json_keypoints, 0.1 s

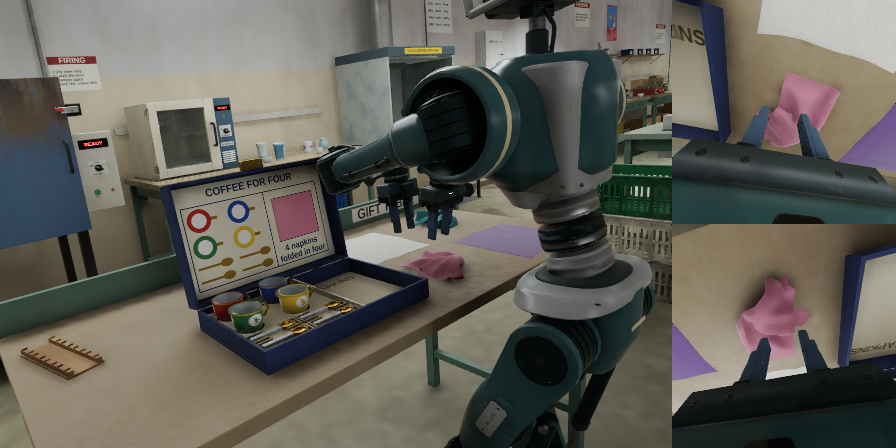R 318 -73 115, 16 -1 -99, 3 100 0, 40. L 431 -74 115, -15 1 -99, -2 -100 -1, 40. Base. Camera -413 866 449, 74 -62 -24, -66 -75 -10
{"right": {"points": [298.7, -72.4, 233.2, 317.1, -103.3, 114.8, 318.8, -43.2, 114.7]}, "left": {"points": [448.9, -75.4, 233.9, 430.6, -104.6, 115.0, 431.9, -44.2, 115.3]}, "base": [0.0, 0.0, 0.000]}

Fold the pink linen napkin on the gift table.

{"right": {"points": [298.6, -72.7, 233.0, 317.0, -103.5, 114.6, 318.6, -43.4, 114.5]}, "left": {"points": [448.8, -75.7, 233.7, 430.5, -104.8, 114.8, 431.9, -44.4, 115.2]}, "base": [-4.6, 0.4, 0.001]}
